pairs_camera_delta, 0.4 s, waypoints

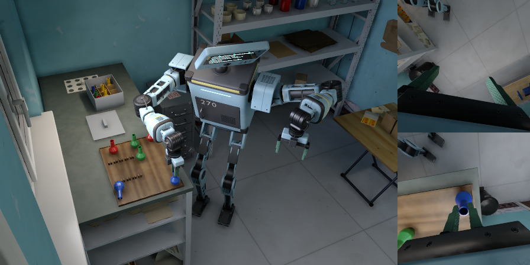R -118 196 1774, -3 77 64, 47 58 -67, 21. L 426 97 1653, -3 77 64, 93 26 -27, 110. Base. Camera 1376, 3 -77 -64

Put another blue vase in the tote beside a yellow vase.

R: position x=-6 y=-54 z=-28 grip=-21 | L: position x=+0 y=+0 z=+0 | base forward=+0 left=+0 turn_left=+0.0
